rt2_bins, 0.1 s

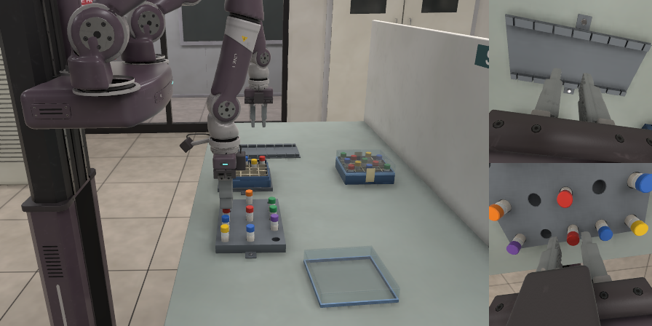R 291 -140 72, 0 1 -100, 0 -100 -1, 29. L 387 395 106, -1 0 -100, 100 -1 -1, 26. Base. Camera 330 -1056 510, 0 94 -35, 100 -1 -1

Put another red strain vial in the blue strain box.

0 128 128 124 128 128 128 175 128 128 128 128 128 128 184 128 128 128
